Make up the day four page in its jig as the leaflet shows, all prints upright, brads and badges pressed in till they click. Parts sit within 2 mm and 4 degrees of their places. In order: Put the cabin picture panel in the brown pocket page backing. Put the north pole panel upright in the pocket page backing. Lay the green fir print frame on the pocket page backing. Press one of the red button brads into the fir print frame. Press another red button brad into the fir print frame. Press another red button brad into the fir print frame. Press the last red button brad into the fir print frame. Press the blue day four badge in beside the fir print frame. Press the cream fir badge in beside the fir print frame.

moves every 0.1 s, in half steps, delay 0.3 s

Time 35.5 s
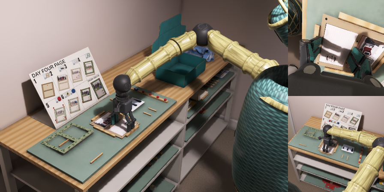C530 R479747600500600501418500557089e578650657

R500492500
hold
hold
hold
R498486498
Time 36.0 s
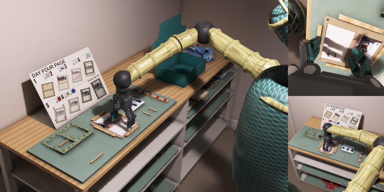C530 R479743600500600501418500557089e578648657

R493474496500502500460
R477474491500514500460
R460480488500528500460
R442488482500540498460
R435496479500546500500e449508459
R431500478500546500500
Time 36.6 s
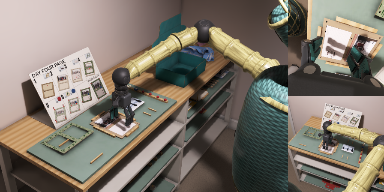C530 R476739599500600500422500563063e575646654

R431500480500546500500
R429502478500546500500
R429502478502548502500
R431500478502548502500
R431500478500546502500
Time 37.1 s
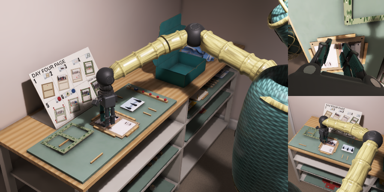C530 R458738594501600500456501590036e560648641

R429500478500546502500
R429502478502548500500
R431502480502548500500
R431500480502548502500
R429500480502546502500
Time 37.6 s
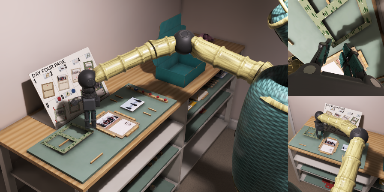C530 R438738588501600499500501600036e546652624

R431502480502546500500
R436504481502544500500
R446504483502538502500
R464510489502524502500
R480516496502512502500
